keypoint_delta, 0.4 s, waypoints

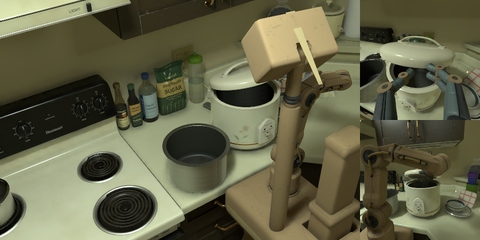R 331 802 1333, -75 25 61, 63 -3 78, 22, tips 0 -18 121, 10 18 122, -10 18 122. Camera 1133, -4 59 81, 100 7 0

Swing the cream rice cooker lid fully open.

R444559514491477495498480505t500496502i500502501m500502501
